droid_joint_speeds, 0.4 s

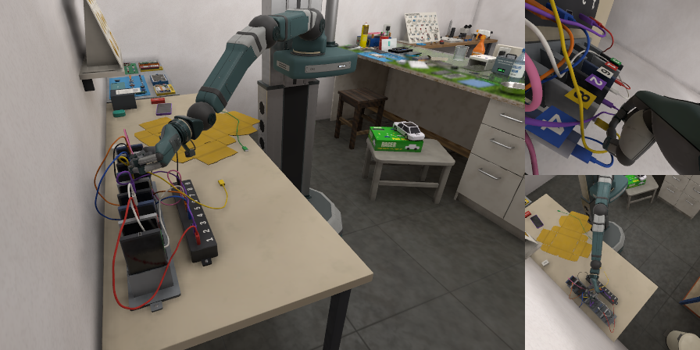R joints 54 82 43 -27 -80, 552 -733 193, -3 -98 -22, 100 -4 6, 0, tips 17 39 107, 19 53 109, 7 45 61. Torso joints 685. Base. Camera 1262 -694 556, -79 33 -51, 38 92 0

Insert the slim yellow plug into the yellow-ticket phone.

[0.00, 0.04, -0.05, 0.01, 0.00, 1.00, 0.000, 0.003, -0.002, 0.000, -0.004, -0.003, 0.000, 0.000, 0.000, 0.000, 0.000, 0.000, 0.000]
